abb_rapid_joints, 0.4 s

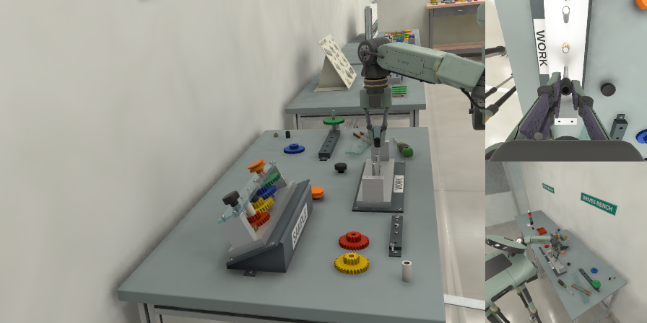R joints -73 110 64 126 58 98 46, 558 18 130, 0 0 -100, 96 -28 0, 16. Torso joints 603. Base. Camera 855 1407 568, 6 -95 -32, -99 -3 -11
MoveAbsJ [-73.0,110.3,64.0,125.9,58.4,97.6,46.4], vmax, fine, tool0;
g_MoveTo 15.6;
Set_torso [603.1];
Set_base [0.0,0.0,0.0];

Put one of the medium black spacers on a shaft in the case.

MoveAbsJ [-73.1,109.7,65.0,126.8,59.3,96.8,46.2], vmax, fine, tool0;
g_MoveTo 9.3;
Set_base [-0.1,0.0,0.0];
